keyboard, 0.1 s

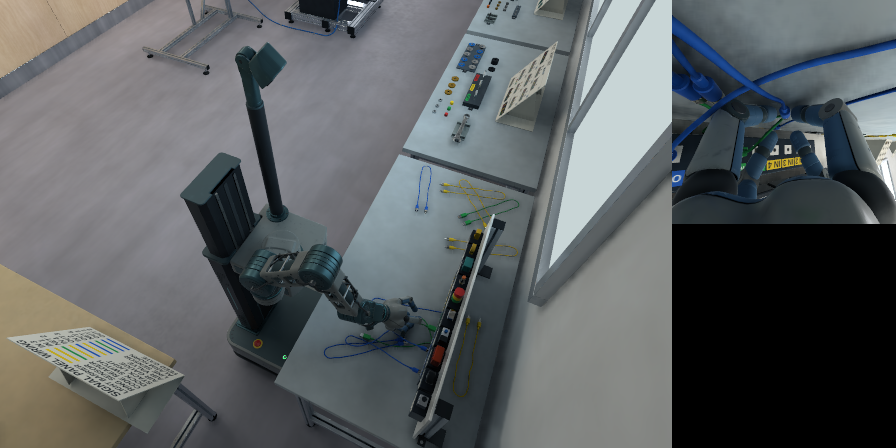R 260 1355 582, 71 67 21, 26 -52 81, 33, tips 0 -26 157, 26 0 157, 0 26 157, -26 0 157. Base. Camera 1385, -1 81 59, 100 1 0

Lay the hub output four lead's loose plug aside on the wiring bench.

> f1 x9 index -4 0 0
